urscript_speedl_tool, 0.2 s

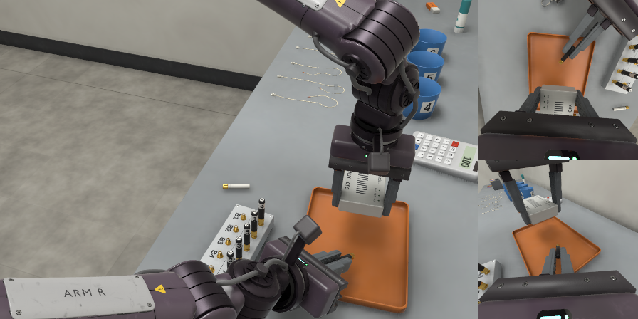R 144 591 495, 66 44 61, 68 0 -74, 9. L 185 542 570, 0 100 0, -97 0 26, 64. Camera 642, 0 63 78, 100 0 0

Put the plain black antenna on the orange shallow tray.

speedl(in_tool([-0.003, 0.008, 0.000, 0.00, 0.00, 0.00]), a=5) # right
rq_move(255) # right
speedl(in_tool([0.004, -0.005, -0.003, 0.00, 0.00, 0.00]), a=5) # left
rq_move(129) # left
